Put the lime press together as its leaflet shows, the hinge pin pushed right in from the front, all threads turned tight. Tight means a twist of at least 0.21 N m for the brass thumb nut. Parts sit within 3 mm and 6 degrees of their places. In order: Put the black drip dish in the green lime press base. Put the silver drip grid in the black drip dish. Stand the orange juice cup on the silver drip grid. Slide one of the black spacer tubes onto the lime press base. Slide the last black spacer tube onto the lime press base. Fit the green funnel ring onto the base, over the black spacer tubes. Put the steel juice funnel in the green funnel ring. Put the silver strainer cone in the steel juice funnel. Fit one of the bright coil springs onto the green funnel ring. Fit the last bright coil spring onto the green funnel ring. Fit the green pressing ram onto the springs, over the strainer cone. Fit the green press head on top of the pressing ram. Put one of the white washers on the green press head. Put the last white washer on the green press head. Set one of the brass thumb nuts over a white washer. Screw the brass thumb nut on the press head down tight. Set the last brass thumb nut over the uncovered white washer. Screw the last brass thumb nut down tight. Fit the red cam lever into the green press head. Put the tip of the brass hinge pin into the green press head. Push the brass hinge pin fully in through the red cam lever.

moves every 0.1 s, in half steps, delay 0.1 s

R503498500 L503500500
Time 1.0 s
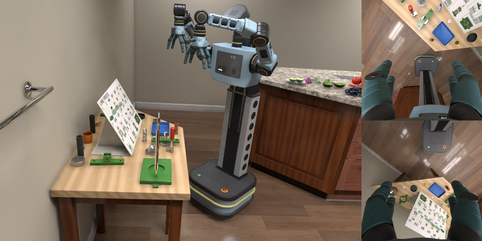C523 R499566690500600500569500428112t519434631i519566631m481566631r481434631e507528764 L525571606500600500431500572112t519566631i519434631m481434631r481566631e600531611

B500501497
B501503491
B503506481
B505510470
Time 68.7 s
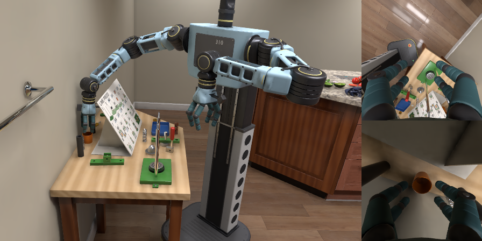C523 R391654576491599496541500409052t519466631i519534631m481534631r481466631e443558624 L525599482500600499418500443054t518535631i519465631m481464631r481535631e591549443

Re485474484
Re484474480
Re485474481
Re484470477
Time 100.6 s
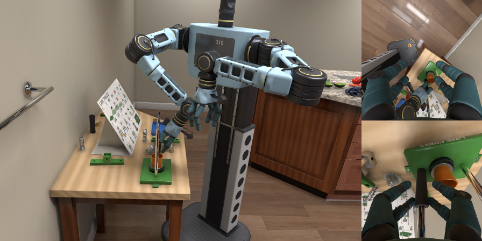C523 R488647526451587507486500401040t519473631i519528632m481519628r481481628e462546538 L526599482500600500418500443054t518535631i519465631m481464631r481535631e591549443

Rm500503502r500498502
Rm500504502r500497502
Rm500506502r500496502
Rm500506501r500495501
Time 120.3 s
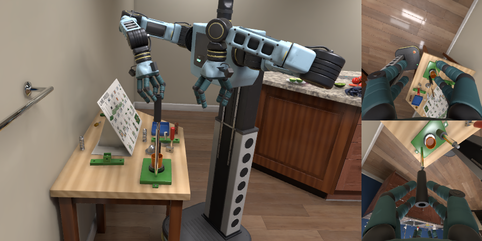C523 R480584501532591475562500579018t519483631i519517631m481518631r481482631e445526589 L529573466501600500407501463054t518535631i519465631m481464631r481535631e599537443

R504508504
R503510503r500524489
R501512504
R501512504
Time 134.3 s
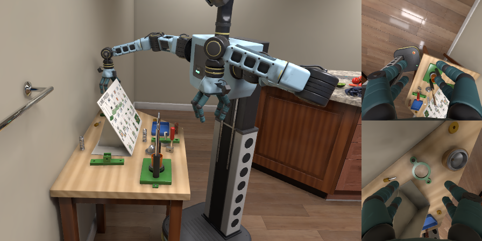C523 R401634665505600498553500585087t519448631i519552631m481552631r481449631e472555663 L529585467501600500407501463054t518535631i519465631m481464631r481535631e598550443

R506630500504498510500
R504610502
R504588502
R504562502
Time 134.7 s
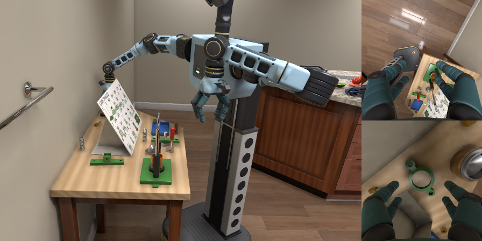C523 R401654666501600499552500586087t519448631i519552631m481552631r481449631e465557659 L529585467501600500407501463054t518535631i519465631m481464631r481535631e598550443

R503540500
R503522500
hold
hold
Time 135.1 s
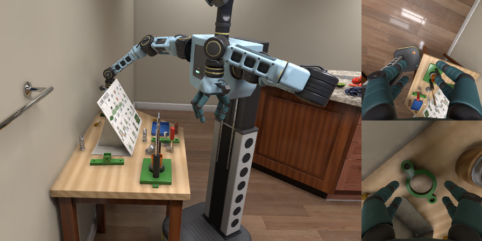C523 R401660666500600499552500586087t519448631i519552631m481552631r481449631e462560655 L529585467501600500407501463054t518535631i519465631m481464631r481535631e598550443

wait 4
R501498499
hold
hold
R503518497
R503538497
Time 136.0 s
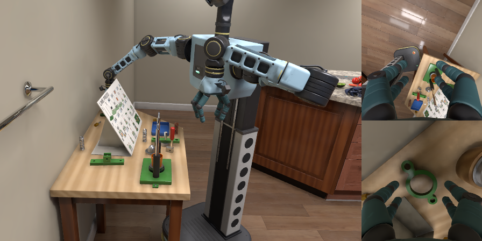C523 R401661665500600500552500586087t519448631i519552631m481552631r481449631e462560655 L529585467501600500407501463054t518535631i519465631m481464631r481535631e598550443

R503552497
R501550499
R503534500
R503518500
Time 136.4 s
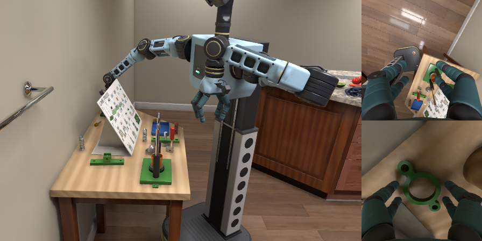C523 R401668665500600499552500586087t519448631i519552631m481552631r481449631e459564651 L529585467501600500407501463054t518535631i519465631m481464631r481535631e598550443

hold
Rt499506500i500493500m500494500r500505500
Rt499512500i500487500m500488500r500512500
Rt500512500i500488500
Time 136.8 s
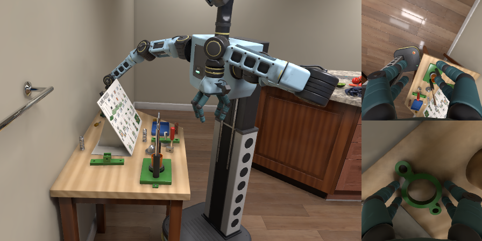C523 R401670665500600500552500586081t519452631i519549631m481549631r481451631e458566649 L529585467501600500407501463054t518535631i519465631m481464631r481535631e598550443

Rt500501500i500499500m500499500r500501500
Rt500504500i500492500m500494500r500505500
Rt500511499i500481499m500483499r500516499
Rt500518499i500473497m500474497r500526497
hold
Rt500516498
hold
Ri500474496
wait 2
R503480500
R501458499501498501500
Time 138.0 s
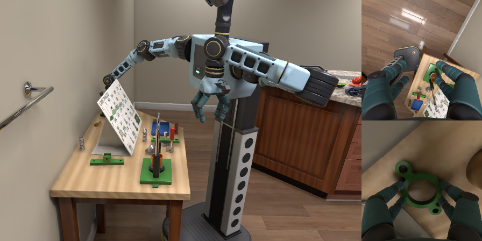C523 R401670665500600500552500586067t519459631i519542631m481542631r481459631e458566649 L529585467501600500407501463054t518535631i519465631m481464631r481535631e598550443

R501420499501492501500
R501388499500484500500
R501362499500478500500
R504350499500474500500
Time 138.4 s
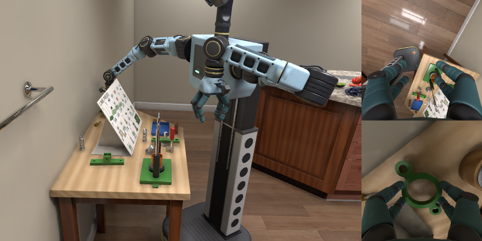C523 R401661665500600500549500587067t519459631i519542631m481542631r481459631e462560655 L529585467501600500407501463054t518535631i519465631m481464631r481535631e598550443

R503344500500472500500
R503342500501470499500
R501342499501470499500
R504344496501470499500
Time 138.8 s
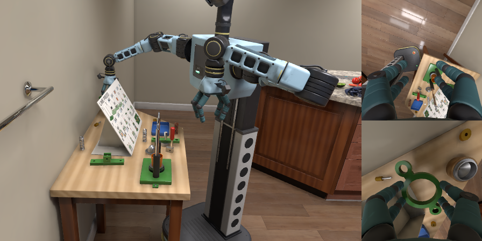C523 R401638665500600500536500593067t519459631i519542631m481541631r481459631e473555664 L529585467501600500407501463054t518535631i519465631m481464631r481535631e598550443

R511348485499472499500
R518354475499472499500
R527370459499474499500
R535390441500474497500
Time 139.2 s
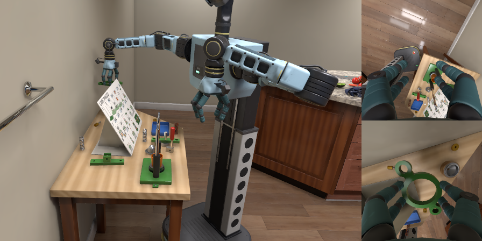C523 R402614663499600500521500598067t519459631i519542631m481541631r481459631e479553668 L529585467501600500407501463054t518535631i519465631m481464631r481535631e598550443

R546416420501474499500
R555438403500474497500
R565460385499474499500
R572476374499472499500
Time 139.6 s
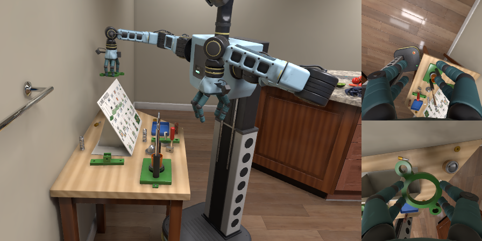C523 R408600653499600501507499600067t519459631i519542631m481541631r481459631e482553669 L529585467501600500407501463054t518535631i519465631m481464631r481535631e598550443

R576486367499472499500e510504502
R578490363499470499500e497506497
R579490362497470497500
R579490362497470497500
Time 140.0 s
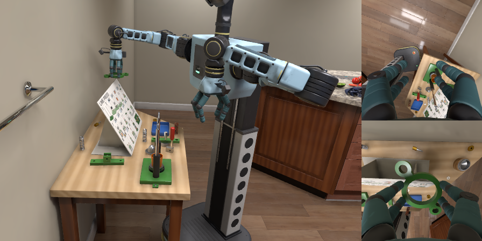C523 R418597633499600501492499600067t519459631i519542631m481541631r481459631e485553670 L529585467501600500407501463054t518535631i519465631m481464631r481535631e598550443

R579488364499470496500
R579486364500470497500
R579484364499470499500
R579484364499470499500
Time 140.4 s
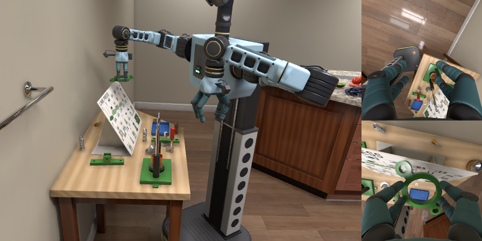C523 R430595612499600502477498597067t519459631i519542631m481541631r481459631e480552668 L529585467501600500407501463054t518535631i519465631m481464631r481535631e598550443

R579482364497470497500
R579482364497470497500
R579482364497470497500
R579482364497470497500t499515499i501474496m501476497r501524497e405476403
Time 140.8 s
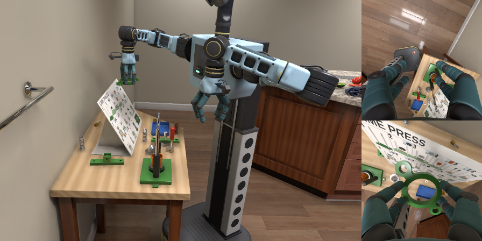C523 R441593591499600502462498592067t519459631i519542631m481541631r481459631e468550661 L529585467501600500407501463054t518535631i519465631m481464631r481535631e598550443

R579482364499470499500i501474496m501476497r501524497e405468386
R579482364499470499500i501474496m501476497r501524497
R579482364499470499500i501474496m501476497r501523497
R579482364499470499500i501475496m501476497r501523497
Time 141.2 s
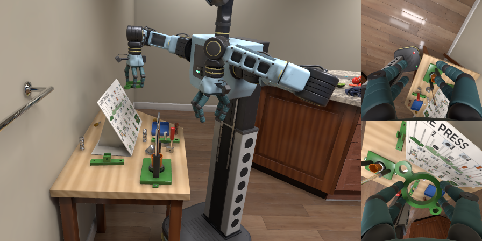C523 R453590570499600501448498585067t519459631i519542631m481542631r481459631e453546645 L529585467501600500407501463054t518535631i519465631m481464631r481535631e598550443

R579482364499470499500i501475496m501476497r501523497
R579482364497470497500i501475496m501476497r501524497
R579484364497470497500i501475496m501476497r501524497e478474338
R580486366497470497500i501475496m501476497r501524497e495474336
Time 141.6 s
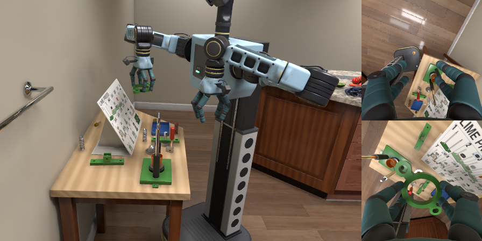C523 R464588549499600502435498576067t519459631i519542631m481541631r481459631e443542621 L529585467501600500407501463054t518535631i519465631m481464631r481535631e598550443

R579492367499470499500i501475496m501476497r501523497
R577502371499472499500i501475496m501476497r501523497
R571518385497474500500i501475496m501476497r501524497
R560534403496476498500i501475496m501476497r501524497
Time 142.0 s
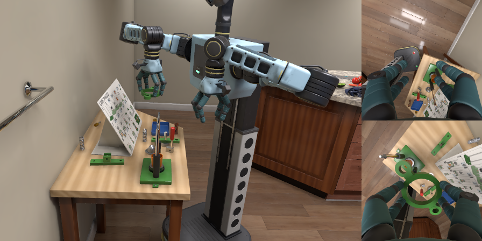C523 R475586528500600502424498565067t519459631i519542631m481541631r481459631e443538596 L529585466501600500407501463054t518535631i519465631m481464631r481535631e598550443

R547554427496478498500i501475496m501476497r501523497
R535570449497480497500i501475496m501476497r501523497
R520576471499486499500i501475496m502476497r501524497
R512572486i501475496m502476497r501524497
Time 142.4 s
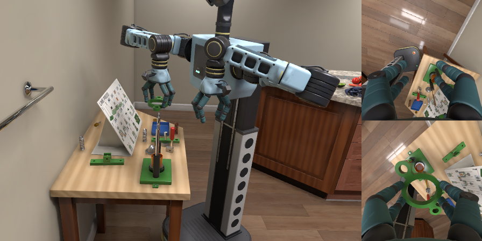C523 R483593514500600502416499555067t519459631i519542631m481541631r481459631e447541581 L529585466501600500407501463054t518535631i519465631m481464631r481535631e598550443

R507552496497496500500i502475496m502476497r502523497
Ri502475496m502476497r502523497
Ri502475496m502476497r502523497
Ri502475496m502476497r502524497
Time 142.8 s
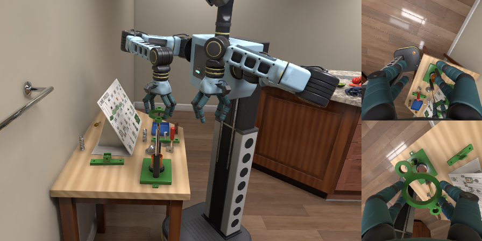C523 R484603512500600501415499552067t519459631i519542631m481541631r481459631e447545578 L529585466501600500407501463054t518535631i519465631m481464631r481535631e599550443

Ri502475496m502476497r502524497
Ri502475496m502476497r502523497
R500498503i502475496m502476497r502523497
Ri502475496m502476497r502523497
R500498506i502475496m502476497r502524497
R498498507i502475496m502476497r502524497
Ri502475496m502476497r502523497
